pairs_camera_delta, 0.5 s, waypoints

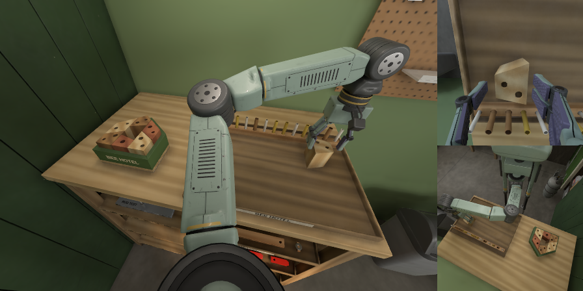R 335 -7 516, 1 72 70, -97 -15 16, 76. Base. Head 2 45. Camera 451, 0 -71 -70

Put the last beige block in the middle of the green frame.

position x=+0 y=+1 z=+1 rotation rx=+0.0 ry=-0.3 rz=-0.3 grip=-28
